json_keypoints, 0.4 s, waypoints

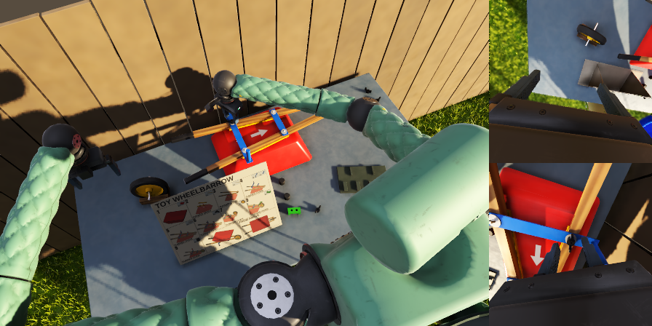R 853 113 177, 0 0 -100, 88 48 0, 42. L 628 601 403, 0 0 -100, 0 -100 0, 110. Base. Camera -5 283 1303, 49 -11 -87, -35 -93 -8
{"right": {"points": [853.1, 113.3, 297.4, 826.1, 98.2, 177.4, 880.2, 127.8, 177.4]}, "left": {"points": [628.5, 601.2, 523.2, 628.2, 536.2, 403.2, 628.2, 666.2, 403.2]}, "base": [0.0, 0.0, 0.000]}

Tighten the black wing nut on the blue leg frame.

{"right": {"points": [853.8, 113.6, 301.4, 849.7, 82.9, 181.4, 857.2, 144.1, 181.3]}, "left": {"points": [628.2, 601.4, 523.2, 628.1, 536.5, 403.2, 628.1, 666.5, 403.3]}}
